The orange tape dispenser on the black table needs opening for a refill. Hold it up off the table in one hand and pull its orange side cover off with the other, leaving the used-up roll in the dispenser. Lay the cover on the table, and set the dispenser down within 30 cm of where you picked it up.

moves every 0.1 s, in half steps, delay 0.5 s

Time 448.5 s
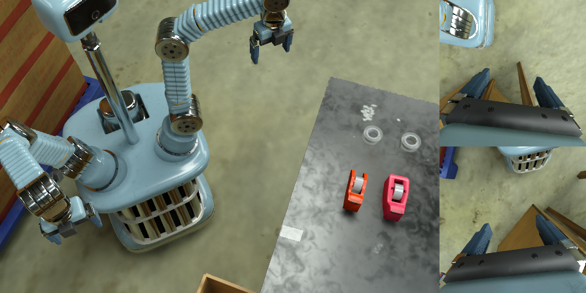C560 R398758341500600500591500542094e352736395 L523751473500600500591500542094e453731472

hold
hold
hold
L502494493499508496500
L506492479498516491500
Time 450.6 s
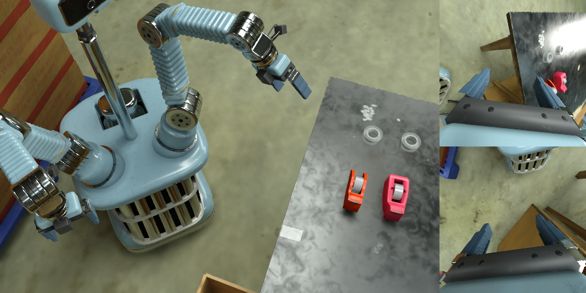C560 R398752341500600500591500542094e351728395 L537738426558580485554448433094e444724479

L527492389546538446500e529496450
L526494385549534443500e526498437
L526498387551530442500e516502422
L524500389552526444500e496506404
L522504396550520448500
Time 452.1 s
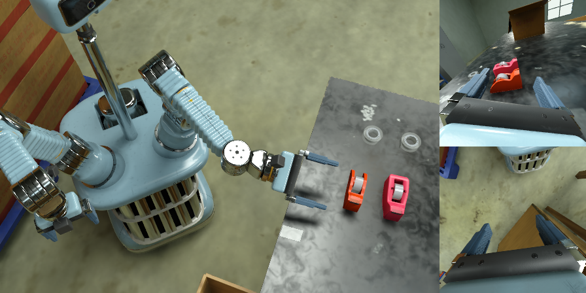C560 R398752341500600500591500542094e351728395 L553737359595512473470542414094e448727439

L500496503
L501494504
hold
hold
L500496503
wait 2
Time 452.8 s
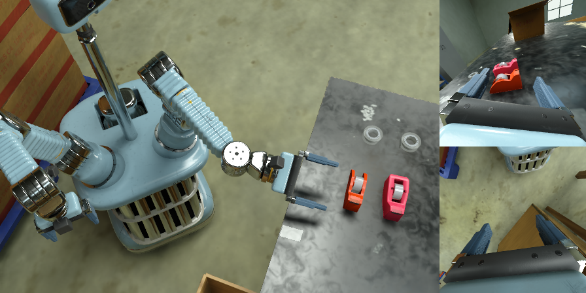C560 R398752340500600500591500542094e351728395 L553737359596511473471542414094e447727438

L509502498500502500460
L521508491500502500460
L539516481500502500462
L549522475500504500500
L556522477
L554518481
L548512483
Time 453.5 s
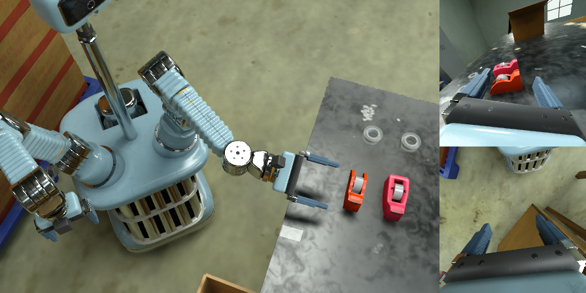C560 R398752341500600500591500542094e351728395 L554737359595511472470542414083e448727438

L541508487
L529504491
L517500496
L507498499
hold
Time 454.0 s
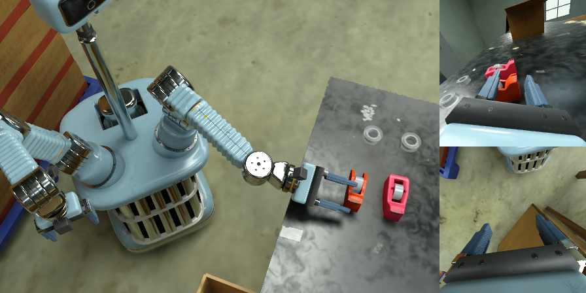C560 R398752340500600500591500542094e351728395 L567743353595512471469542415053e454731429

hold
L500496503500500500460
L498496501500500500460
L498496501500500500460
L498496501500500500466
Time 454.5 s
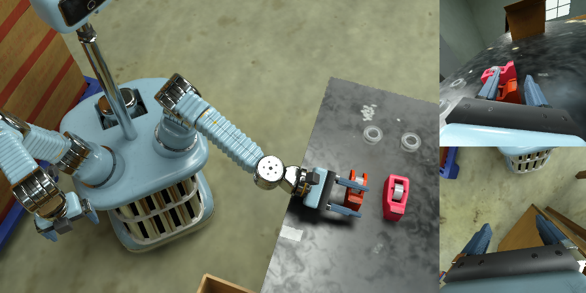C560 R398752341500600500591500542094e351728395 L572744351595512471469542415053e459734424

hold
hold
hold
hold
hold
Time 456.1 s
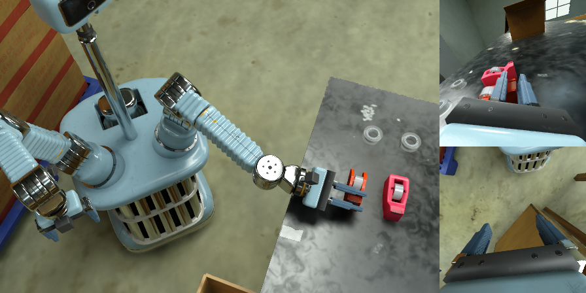C560 R399752341502600499588499547094e350728396 L571743351595512471468542415025e459733426

R549470534470428492500 L411492524493500542500
R549470534466428494500 L415496523493498545500e518494537
R551470536462430495500 L420500522491496546500e512498524
R551470536461430496500 L421500521491494549500e499498508
R551470536457432499500 L423502520491490549500e492500499
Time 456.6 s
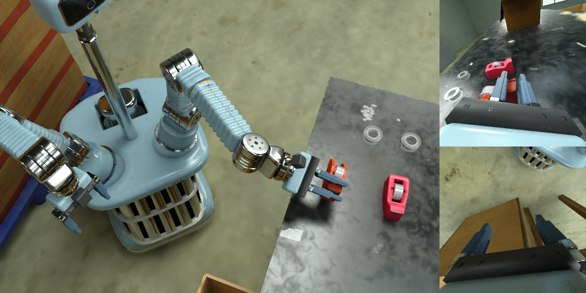C560 R410746349517598486549504587094e346727402 L557736355590530468459535416025e462727442

R553470536454434501500 L426502520491488549500e495500494
R555470538453436503500 L433506519490484547500
R554468541451438504500 L439508517491482546500
R556468539450440505500 L445512515492480543500
R557468541447440508500 L447514515492478543500e490502482
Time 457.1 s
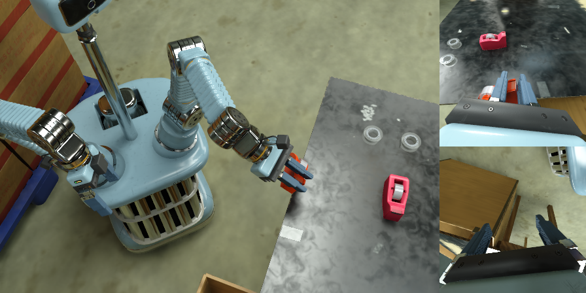C560 R422740357534590474492531595094e342726407 L536735360574558466451512414025e465725451

R557468541444442510500 L450514515493476545500
R557468541441444510500 L449512514495474544500
R557466541439448511500 L450512515496472542500
R556468539439452514500 L452512514499470543500
R552474535438456516500 L456510513500470541500
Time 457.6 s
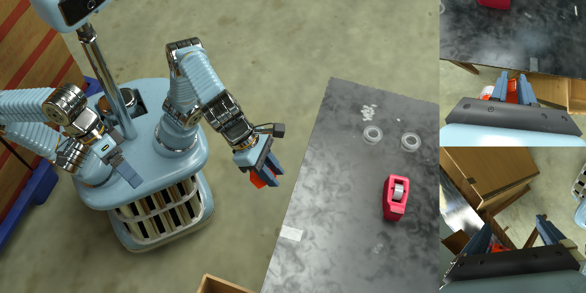C560 R437732367551577461443564552094e341726410 L519738364548582468464486408025e463725449

R551478530435456515500 L458510512502468540500
R546486521433458517500 L461506512502468537500
R544492515434462518500 L465506511505466537500
R543498508431466521500 L468504511507464536500
R541500505430468522500 L469504510508466535500
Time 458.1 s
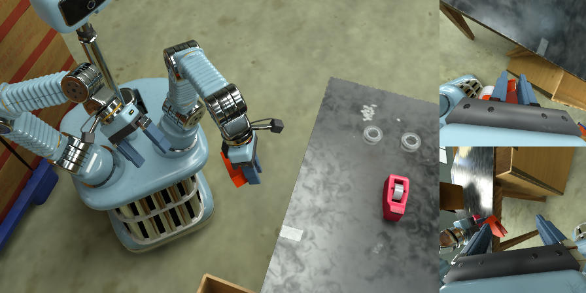C560 R451725377563561451426566487094e344725410 L507741368523594473493474404025e463726445

R538502508431472521500 L469504510508468532500
R534500506437476518500 L472504507510470531500
R526500507452484514500 L478502508509476524500
R515498503470490507500 L487498506504486515500
R507496505484494503500 L493498504501494507500
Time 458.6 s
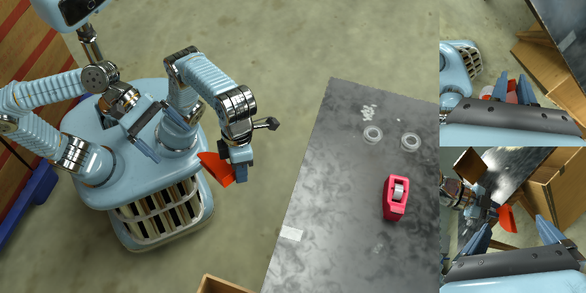C560 R462723380571544445430535437094e346725410 L499743370501598479525479405025e464727442

L495498504501496504500
L498498501501498502500
R498498501
L498496501
hold
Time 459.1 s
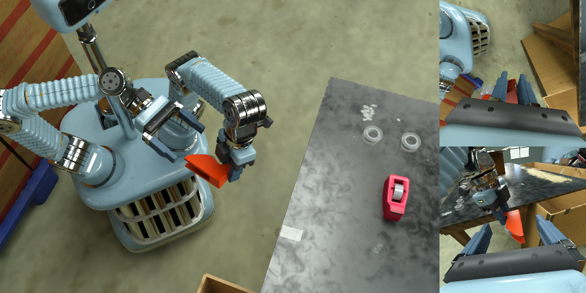C560 R470724381576527441442491419094e347725409 L493744371484597483548493413025e465728439

hold
hold
hold
R497494503
hold
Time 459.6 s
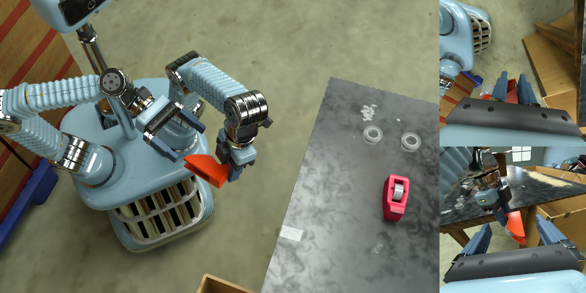C560 R470724382577526442443488419094e347725409 L492744371483597484550494413025e465728439

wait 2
R505504496498500501468
R512512490
R526522478498502501500
R534528472497502500500
R531528472
R525522477
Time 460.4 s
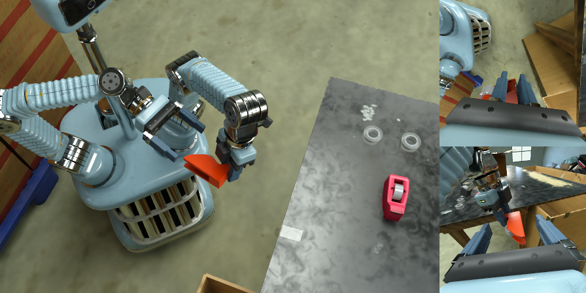C560 R470723382577526442443488419094e347725410 L492744371483597484550494413025e465728439

R517512486500500500500
R511506491
hold
hold
hold
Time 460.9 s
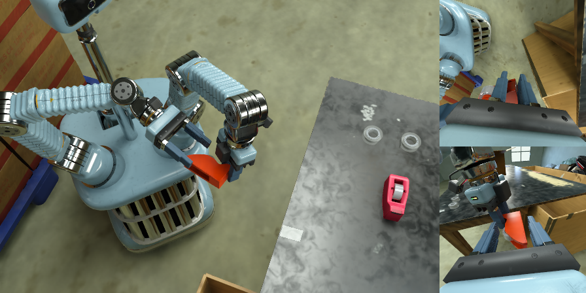C560 R476729376576526441442486420062e353725407 L493744371483597483550494413025e465728439

R498498501500500500460
R498498501500500500460
R498498501500500500460
R498496501500500500460
R498496501500500500490
R498496501500500500490
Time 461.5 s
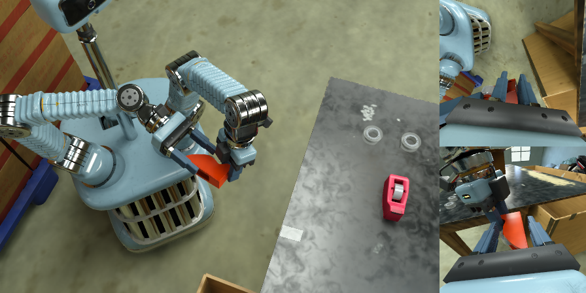C560 R479731374576526441442486420062e355725406 L492744371483597484550494413025e465728439

R498498501500500500490
hold
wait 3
R498492501
R500486503
R500480503
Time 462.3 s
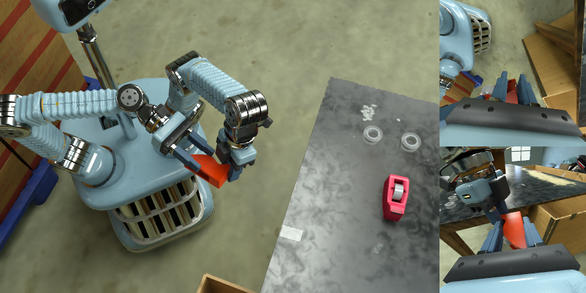C560 R479731374576526441442487420044e355725406 L492744371483597484550494413025e465728439

R500474503
R493470498
R485470494499500498500
R466472478
R451474466
R435478447
R432480437
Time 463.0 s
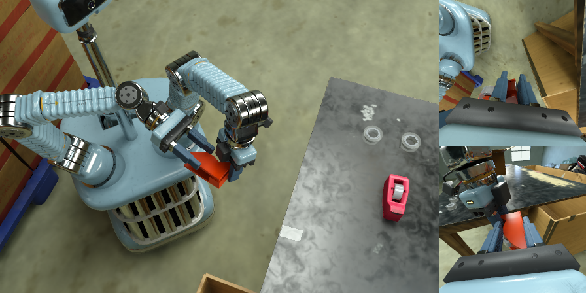C560 R479727374576526441442486420044e355725406 L492744371483597484550494413025e465728439

R440486438
R458488449
R477492470
hold
hold
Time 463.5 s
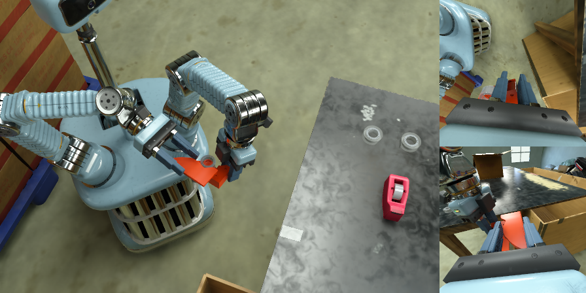C560 R467722364576525441442486420044e345726408 L492744371483597483550494413025e465728439

hold
R506498498 L501496502497504497500
R515500493503500497500 L507496502496508493500
R532504482506500495500 L514494504493516485500
R545506473508498494500 L519494505491522479500
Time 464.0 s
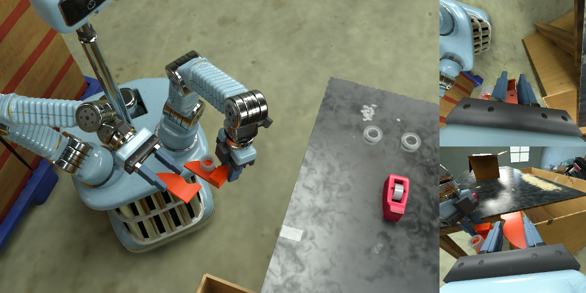C560 R462721357576526441442486420044e342726409 L492744371483597484550494413025e465728439

R553506467509498492500 L522492505490526475500
R556508464511498491500 L524492504491528474500e503492529
R559508464511498491500 L527490504491530471500
R560510466511498491500 L529490504493532470500
R564514470511498491500 L528490505493532470500
R566520473508498491500 L528490503494530468500
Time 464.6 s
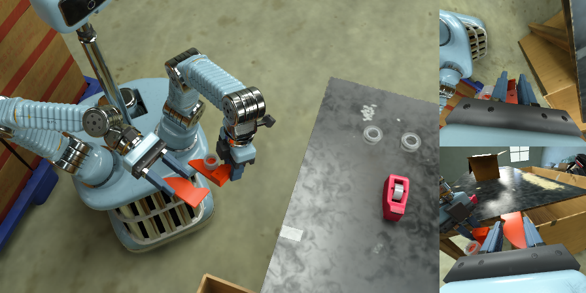C560 R468722353577526442442491419044e347726406 L495744372490598481540486409025e465727442

R573524478508498491500 L531490503496528467500
R574526480509498492500 L534488503496528467500
R577530480509498492500 L537486503497526466500
R577532480509498492500 L539486504497524466500
R578532482509498492500 L538484502498524463500
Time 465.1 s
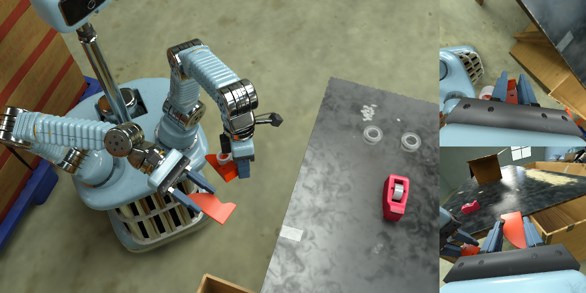C560 R483725345580526446443503418044e360727397 L502743372507596475510474404025e466725449

R577530483509498492500 L541484502499524462500
R576528481509500492500 L541482502502524462500
R576528479508500494500 L541482502505522462500
R577528480508498494500 L541484502505520462500
R576526479506498495500 L543486501505518462500
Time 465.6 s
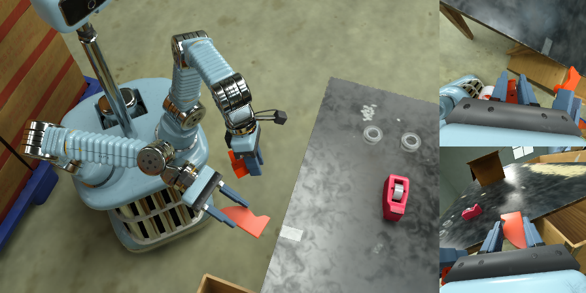C560 R502733339582526449445513417044e377732390 L511740373528591468480473406025e467725457

R572524477506498495500 L546486499505516459500
R569522479506500495500 L551488496504514458500
R553520482503500495500 L557490494505512456500
R538516486 L560492494505510456500
R521514491500500497500 L559492493505508456500
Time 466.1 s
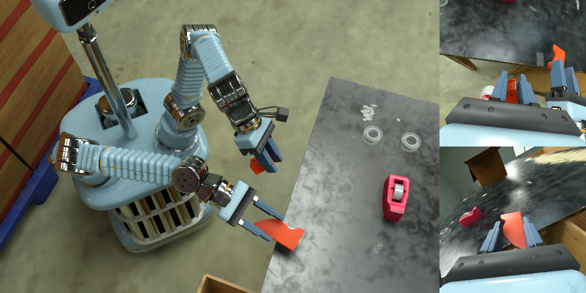C560 R523742334584526453447523418044e401745383 L523737373550578462453487413025e474726466

R511512494 L559492490504506458500e511506507
R505508496 L561496489505504459500
R500502497 L567500486505502459500
L571504482502500459500
R498500501500500500512 L574506480499498462500e446482454
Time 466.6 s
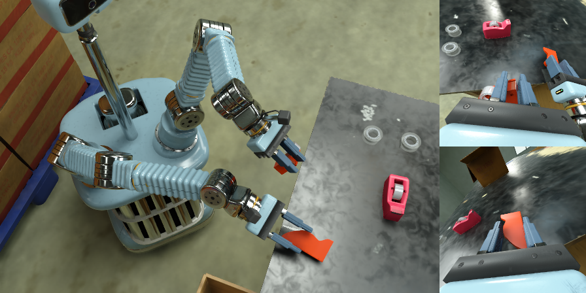C560 R537748329585526454448527419044e415757382 L536735372568561459443509418025e481728469

L571512480499496464500e438482435
L567516481499496470500
R497494503 L555520485498498476500
R495492504500500500504 L544522490496498483500
R491490505 L526522497497498490500
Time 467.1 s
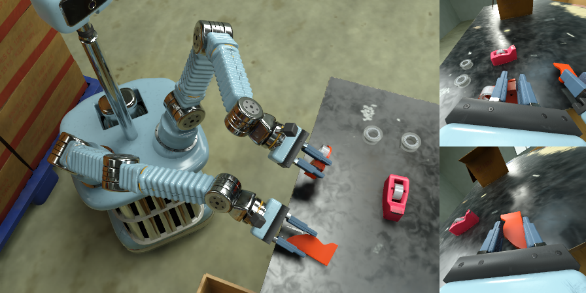C560 R539750328585525454448527419044e418761382 L552736368584536459448531421025e480728468

R484486508 L516518500498498494500
R470478514 L504512502
R454468520500500500534 L500504503
R435464522
R421466527
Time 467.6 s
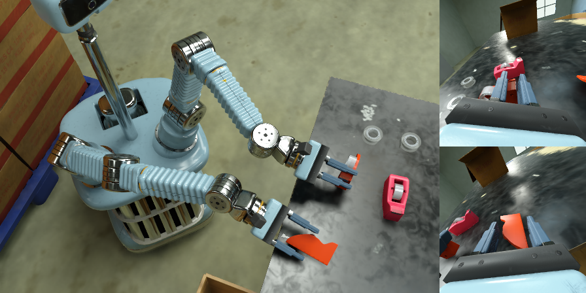C560 R539750328585525454448527419060e418761382 L568741363591515460458542419025e468725452

R414470528 L498498501
R414470525
R430476519
R452482514
R476492509
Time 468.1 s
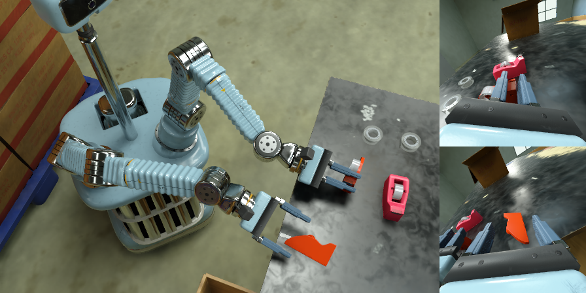C560 R531745331585525454448527419088e407750382 L570744363591512461460542419025e467726449

hold
R498498501
hold
hold
L497498503500500500526
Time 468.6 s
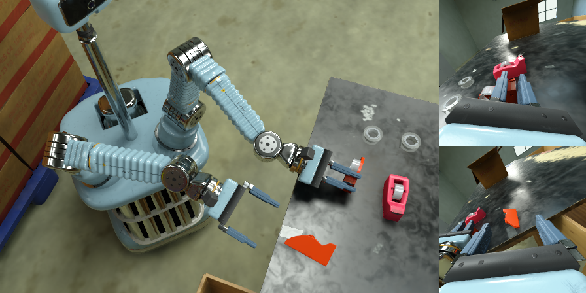C560 R514739337585525454448527419094e387737386 L570744363591512461460542419025e467726449

hold
hold
hold
L497496500
hold
hold
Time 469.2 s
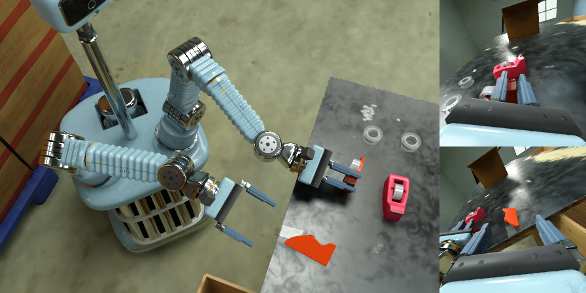C560 R513739337585526454448527419094e387736386 L570744363591512461460542419037e467726449

hold
L493492504500500500510
L485490507
L472484513
L457480520e511494551
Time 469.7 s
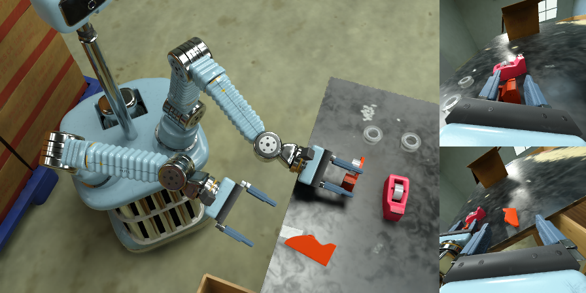C560 R513739337585525454448527419094e387736386 L570744363591512461460542419051e467726449

L448474522500500500510e520496561
L451476522e535502564
L454476520e541508559
L457480517e519504542
L447476521500500500524e457492520
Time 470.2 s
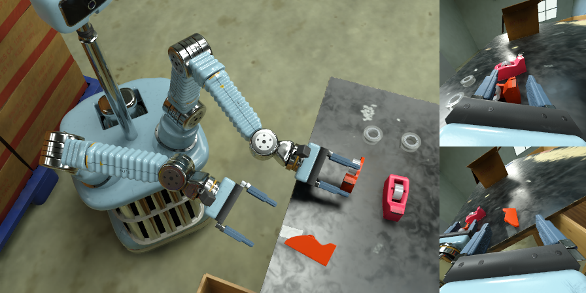C560 R513739337585526454448527419094e387736386 L567743365591512461460542419061e467725452

L432466531
L430462535
L443470529
R498496501 L466482518
L484490508
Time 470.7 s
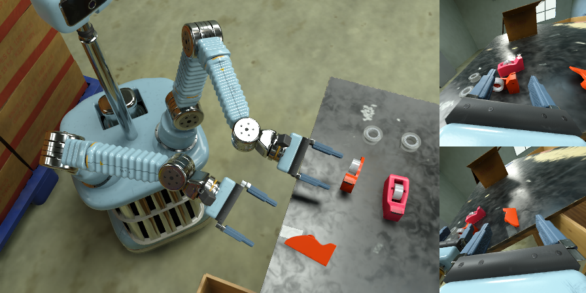C560 R513739337585526454448527419094e387736386 L554738370591512461459542419085e471725467

hold
hold
hold
hold
hold
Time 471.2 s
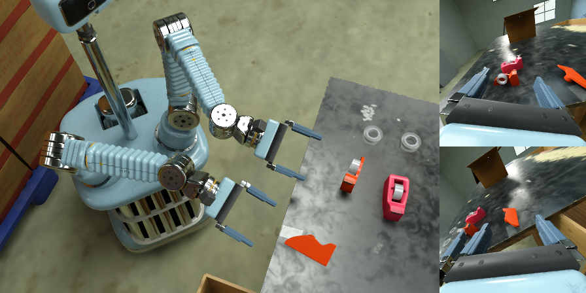C560 R513739337585526454448527419094e387736386 L543732375591512461460542419094e454723470

L496496498
hold
hold
hold
hold
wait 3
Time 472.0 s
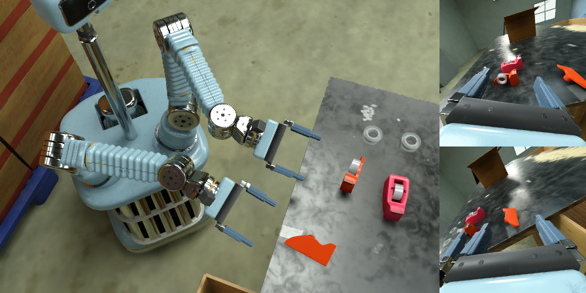C560 R512739337585525454448527419094e386736386 L542732375591512461460542419094e454723470

hold
hold
hold
hold
hold
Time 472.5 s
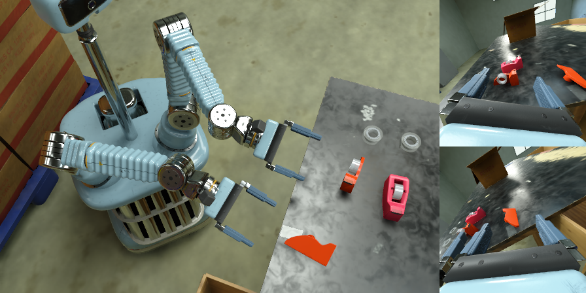C560 R512739337585525454448527419094e386736386 L542732375591512461460542419094e454723470

hold
hold
hold
hold
hold
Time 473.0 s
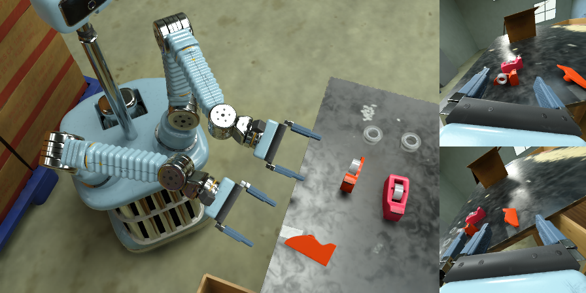C560 R512739337585525454448527419094e386736386 L542732375591512461460542419094e454723470

done
